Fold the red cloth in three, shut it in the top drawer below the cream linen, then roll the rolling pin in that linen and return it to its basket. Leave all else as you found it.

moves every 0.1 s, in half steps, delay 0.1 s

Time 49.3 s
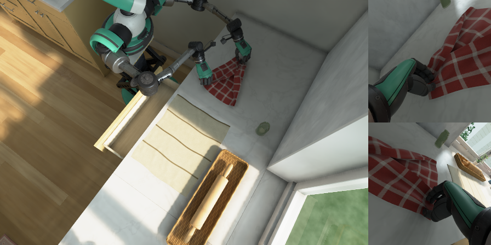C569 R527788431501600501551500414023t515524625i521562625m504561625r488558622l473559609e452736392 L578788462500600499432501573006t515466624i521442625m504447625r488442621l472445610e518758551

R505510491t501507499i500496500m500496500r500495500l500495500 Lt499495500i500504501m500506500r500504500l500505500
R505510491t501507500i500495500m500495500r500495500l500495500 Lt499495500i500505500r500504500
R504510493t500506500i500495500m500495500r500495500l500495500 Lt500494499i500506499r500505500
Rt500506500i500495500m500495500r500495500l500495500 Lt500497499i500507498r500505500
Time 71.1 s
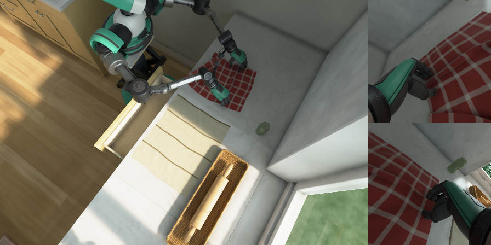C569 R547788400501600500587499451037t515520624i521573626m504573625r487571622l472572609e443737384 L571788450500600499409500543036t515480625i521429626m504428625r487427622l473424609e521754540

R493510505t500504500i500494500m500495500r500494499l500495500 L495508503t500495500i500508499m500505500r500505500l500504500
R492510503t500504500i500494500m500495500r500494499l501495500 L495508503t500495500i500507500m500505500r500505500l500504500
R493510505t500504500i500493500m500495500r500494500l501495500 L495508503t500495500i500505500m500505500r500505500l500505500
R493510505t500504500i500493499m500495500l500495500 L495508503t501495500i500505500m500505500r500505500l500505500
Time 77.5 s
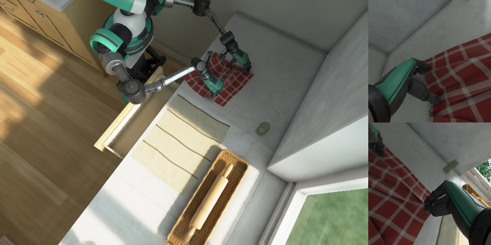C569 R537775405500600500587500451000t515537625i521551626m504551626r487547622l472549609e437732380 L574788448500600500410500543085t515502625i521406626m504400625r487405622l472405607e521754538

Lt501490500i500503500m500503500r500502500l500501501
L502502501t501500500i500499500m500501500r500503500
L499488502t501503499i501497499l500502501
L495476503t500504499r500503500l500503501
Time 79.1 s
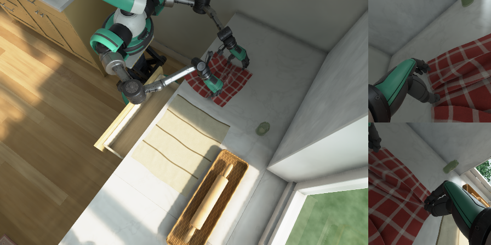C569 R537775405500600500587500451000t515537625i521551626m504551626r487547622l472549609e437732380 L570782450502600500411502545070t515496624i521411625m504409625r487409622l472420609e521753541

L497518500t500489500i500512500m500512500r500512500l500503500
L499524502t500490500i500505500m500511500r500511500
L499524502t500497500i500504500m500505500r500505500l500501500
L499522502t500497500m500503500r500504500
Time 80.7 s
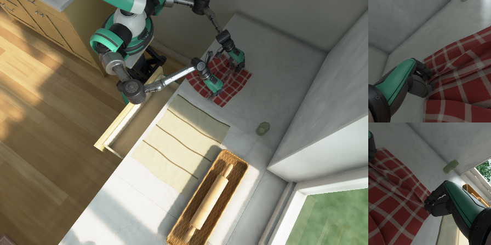C569 R537775405500600500587500451000t515537625i521551626m504551626r487547622l472549609e438732380 L569788451502600499411502545012t516464622i521438624m504436624r487439622l473437610e520756543

Lt500494499m500503500r500503500l500502500
Li499504499l500502500
L500506500t500495499m500503500r500503500l500503500
Lt500494498i500505499m500504500l500503500
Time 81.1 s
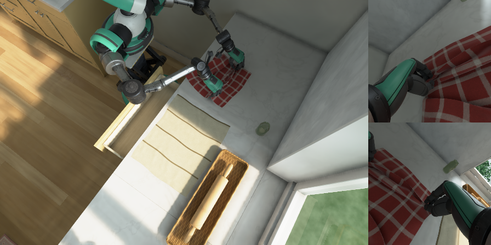C569 R537775405500600500587500451000t515537625i521551626m504551626r487547622l472549609e437732380 L569789450502600499411502545002t516459621i521442624m504440624r487442622l472440610e520756543

Lr500502500
L502508501i500506499l500502500
Lt501493498m500503499r500502500
L500508500i499506498l500502500
Lt501492497i500506498m500503499r500502500
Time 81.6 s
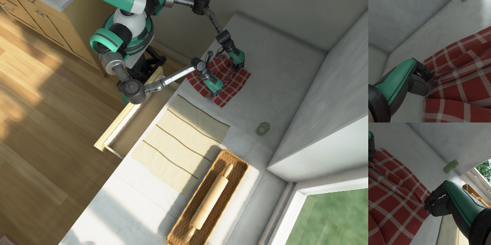C569 R537775405500600500587500451000t515537625i521551626m504551626r487547622l472549609e437732380 L570788450502600499411502545001t516459622i521443624m504443624r487445622l472443610e520756542

hold
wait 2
L500498500
L499480502
L496460505t501492497i499507498
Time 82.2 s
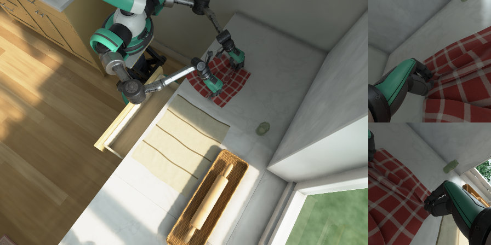C569 R537775405500600500587500451000t515537625i521551626m504551626r487547622l472549609e437732380 L570788450502600500411502545000t516459621i521444624m504443624r487446622l472444610e520756542

L491442508500502503500m500503499
L485444511l500501500
L485454511t501491497r500501500
L491472508
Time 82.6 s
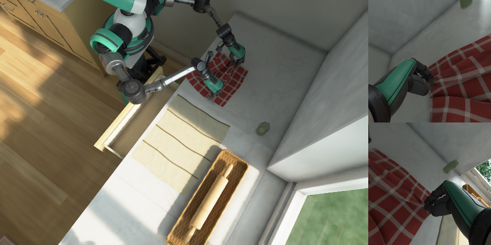C569 R537775405500600500587500451000t515537625i521551626m504551626r487547622l472549609e437732380 L568779452501600500411501546000t516459622i521444624m504444624r487446622l472445610e521753543

L496490505502500501500i500507498m500503499
L500498500l500501500
Lr500501500
Lt501490496m500504499
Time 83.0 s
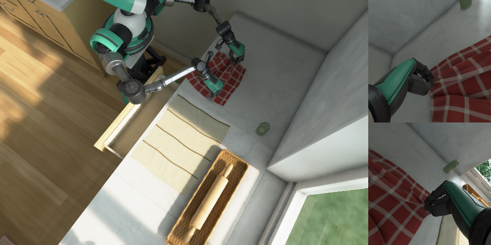C569 R537775405500600500587500451000t515537625i521551626m504551626r487547622l472549609e437732380 L567776453500600500411500546000t516459622i521444625m504444624r487447622l472446610e521752543

Li499507497
Lt501490497
Ll500501500
R499496502 L499496502i500508498r500501500
R491482508 L491482508500502500500t501489496i500509497
R483462514500502500500 L483462514m501504499e502482515
R473442522 L473442522500504500500i499509497r500501500l500501500
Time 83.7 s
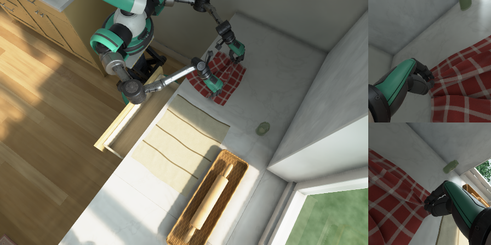C569 R537774406500600500587500451000t515537625i521551626m504551626r487547622l472549609e437731379 L566775453500600500411500546000t516459623i522444625m504445625r487449622l472447610e521751544

R466432526500502500500 L468430525
R464426529500502500500 L465426528500504500500t501488496m500504498
R465426528 L465426528500504500500
R465424528499502502500 L465424528m500505498r500501500
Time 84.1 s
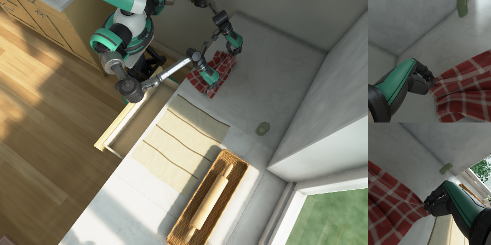C569 R531762410501600500587499450000t515537625i521551626m504551626r487547622l472549609e435726379 L561762458501600500412501548000t516459623i521445625m504446625r487450622l472448610e522746547

R465424528500504503500 L468424528502504501500t501487495i499510496l501501500
R464424529 L466424526502504501500
R464424529500502500500 L466424526e502464507
R465424528500502500500 L465424528499504502500
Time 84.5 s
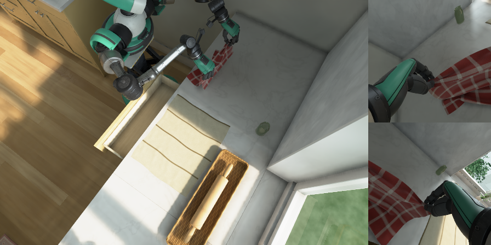C569 R524747416500600500586500448000t515537625i521551626m504551626r487547622l472549609e434719379 L554747463501600500414500550000t516459623i521445625m504446625r487451622l473449610e522741549

R467424529 L465424528
R468426528502502501500 L466428526502504501500e500462503
R469430526500502500500 L469430523e498450511
R470438525 L472436523500502500500e494446519
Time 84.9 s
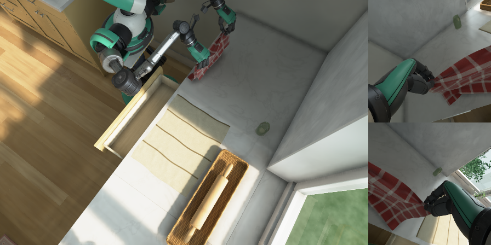C569 R517731422500600500585500447000t515537625i521551626m504551626r487547622l472549609e434712381 L547732469500600500415500552000t516459623i521445625m504446625r487451622l473449610e522734551

R473444522499502502500e495460514 L474444520500502500500e493448518
R477450517e488454514 L479452518e494456516
R483458514e489462512 L483460517502502501500e494460516
R487468512e492474509 L487468512499502502500e491468513
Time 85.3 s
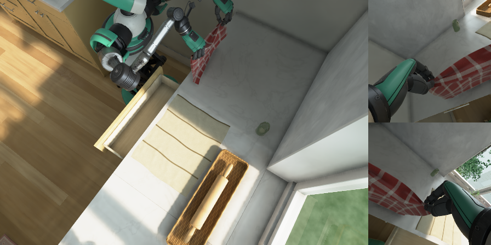C569 R511720426500600500584500446000t515537625i521551626m504551626r487547622l472549609e433705384 L542721473500600500416500554000t516459623i521445625m504446625r487451622l473449610e521724554

R489478509e493480508 L491476508e494476510
R493488505e493486505 L495486503
hold
hold
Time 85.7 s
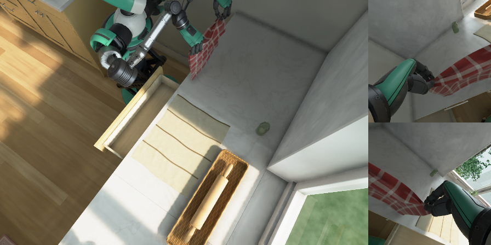C569 R509715428500600499584500446000t515537625i521551626m504551626r487547622l472549609e431700385 L539716475500600500416500554000t516459623i521445625m504446625r487451622l473449610e519719556

L500500500
hold
hold
hold
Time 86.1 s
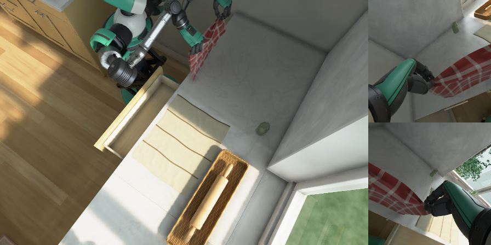C569 R509715428500600500584500446000t515537625i521551626m504551626r487547622l472549609e431700386 L540715475500600500416500554000t516459623i521445625m504446625r487451622l473449610e519719556

hold
hold
hold
hold
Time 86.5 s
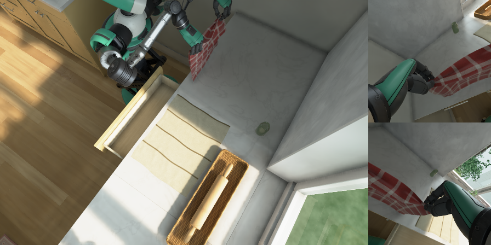C569 R509715428500600500584500446000t515537625i521551626m504551626r487547622l472549609e431700386 L539715475500600500416500554000t516459623i521445625m504446625r487451622l473449610e519719556

hold
hold
hold
hold
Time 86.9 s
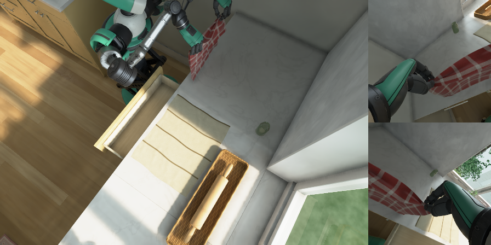C569 R509715428500600500584500446000t515537625i521551626m504551626r487547622l472549609e431700385 L539715475500600500416500554000t516459623i521445625m504446625r487451622l473449610e519719556

hold
hold
hold
hold
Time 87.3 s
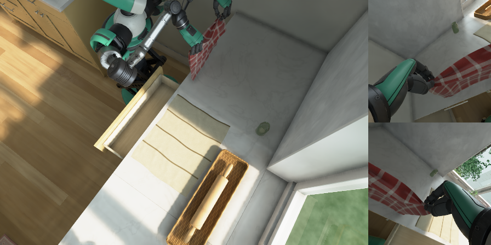C569 R509715428500600500584500446000t515537625i521551626m504551626r487547622l472549609e431700385 L539715475500600500416500554000t516459623i521445625m504446625r487451622l473449610e519719556

hold
hold
hold
hold
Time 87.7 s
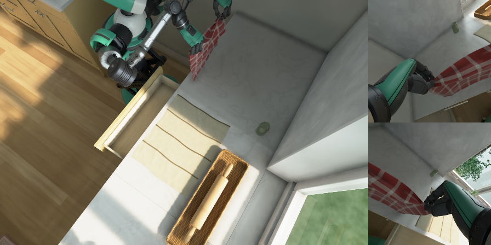C569 R509715428500600500584500446000t515537625i521551626m504551626r487547622l472549609e431700386 L539715475500600500416500554000t516459623i521445625m504446625r487451622l473449610e519719556

hold
hold
R501500498 L500502500
R511512494 L507514495
R522526487 L516530490
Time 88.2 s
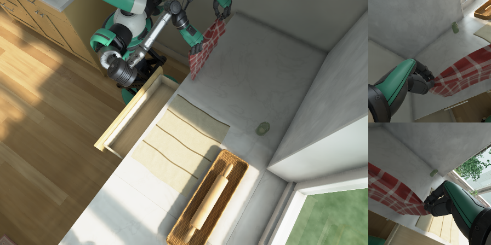C569 R509715428500600500584500446000t515537625i521551626m504551626r487547622l472549609e431700385 L539716475500600500416500554000t516459623i521445625m504446625r487451622l473449610e519719556

R531538479 L523542486
R538540475 L527548481
R538542475 L528550480
R538542475 L530548481
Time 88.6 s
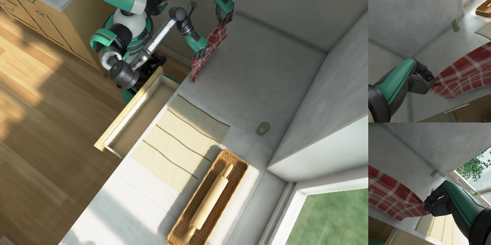C569 R514721425500600500584500446000t515537625i521551626m504551626r487547622l472549609e433703385 L543722473500600500416500554000t516459623i521445625m504446625r487451622l473449610e520723556

R536544473 L533546481
R538542475 L534544479
R538542475 L534544476
R538542475 L537540476
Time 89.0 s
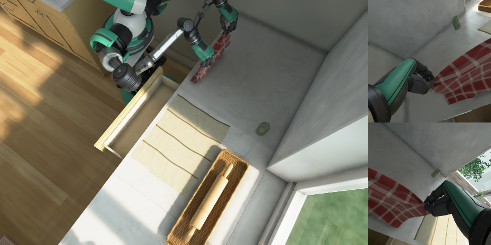C569 R522730419500600500584500446000t515537625i521551626m504551626r487547622l472549609e435708384 L550733468499600500416500554000t516459623i521445625m504446625r487451622l473449610e521727555

R536542473501502498500 L537542476501500498500e503510487
R538542475 L537540476e503510487
R538542475 L537540476e503510484
R537544476 L537540476
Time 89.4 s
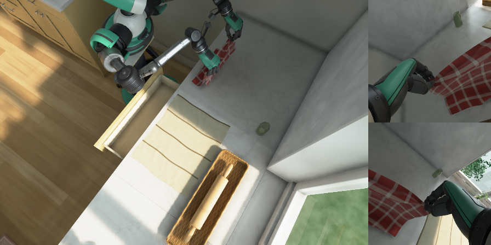C569 R530739414500600500584500445000t515537625i521551626m504551626r487547622l472549609e438712384 L558741463500600501416499554000t516459623i521445625m504446625r487451622l473449610e522729552

R538542475 L538540475
R537544476 L537542476
R533546478 L537542476
R526552483 L535542478
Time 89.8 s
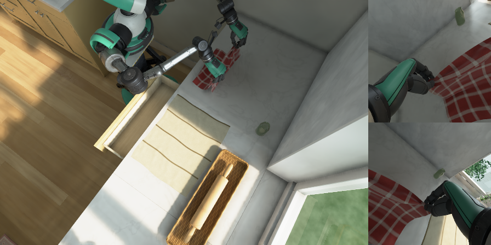C569 R538748409500600500584500445000t515537625i521551626m504551626r487547622l472549609e441716385 L565750458500600501416499554000t516459623i521445625m504446625r487451622l473449610e523732548

R512556492 L531546479
R498558499 L524550484
R482552511 L509552492
R469546521 L495554503
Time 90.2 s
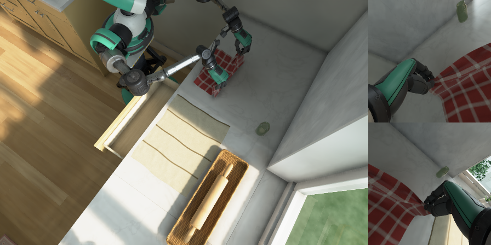C569 R541759407500600500584500445000t515537625i521551626m504551626r487547622l472549609e442721385 L572759454500600501416499554000t516459623i521445625m504446625r487451622l473449610e523736544

R457536528 L480548514
R452530530 L467544522e494516540
R451526532 L458534527
R453526533 L454528529
